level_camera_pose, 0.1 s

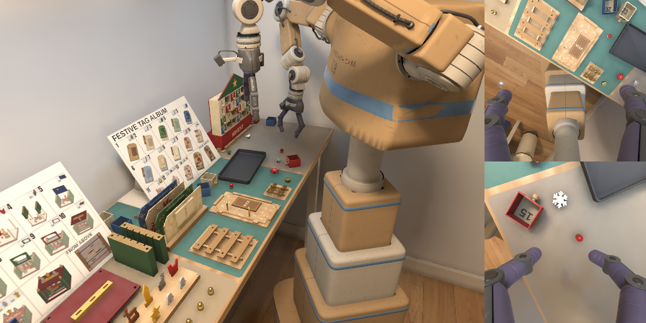R 168 567 1237, -14 99 -3, -69 -7 72, 57, tips 0 -37 146, 0 36 146. L 9 299 828, 0 100 0, -14 0 99, 126, tips 0 75 146, 0 -74 147. Base. Camera 679, -2 49 87, 100 5 0
R542642559486599497431493572057t500500500i500500500 L502575457500600500486500599126t500500500i500500500 B500500500

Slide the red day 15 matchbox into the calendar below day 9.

R545644552477597495451493587057i500501501
